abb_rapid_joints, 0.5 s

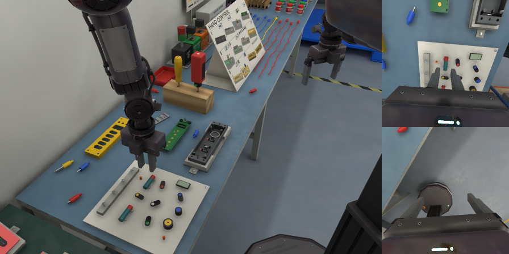R joints -9 0 -5 102 -6 -93 11, 403 -186 936, 0 0 -100, 0 -100 0, 110. L joints 52 79 -112 91 -30 -8 55, 267 470 863, 0 0 -100, -70 -71 0, 26. Torso joints 947. Base. Camera -353 550 1493, 74 -25 -63, -33 -94 -1
T_ROB_R: MoveAbsJ [-9.1,0.4,-4.7,101.8,-6.4,-92.7,11.2], vmax, fine, tool0;
T_ROB_R: g_MoveTo 110.0;
T_ROB_L: MoveAbsJ [51.8,78.6,-112.2,91.0,-30.1,-8.3,54.8], vmax, fine, tool0;
T_ROB_L: g_MoveTo 26.3;
Set_torso [947.5];
Set_base [0.0,0.0,0.0];

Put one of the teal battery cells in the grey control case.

T_ROB_L: MoveAbsJ [47.2,71.9,-112.8,83.0,-25.3,-6.3,55.8], vmax, fine, tool0;
